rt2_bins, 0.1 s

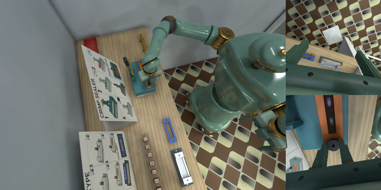R 621 -203 97, 0 -1 -100, -100 0 0, 26. L 381 239 277, 0 0 -100, 0 100 0, 110. Base. Camera 794 150 876, -13 -35 -93, -92 38 -2

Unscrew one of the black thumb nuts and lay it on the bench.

0 128 128 128 128 129 172 255 128 128 128 128 128 128 0 128 128 128
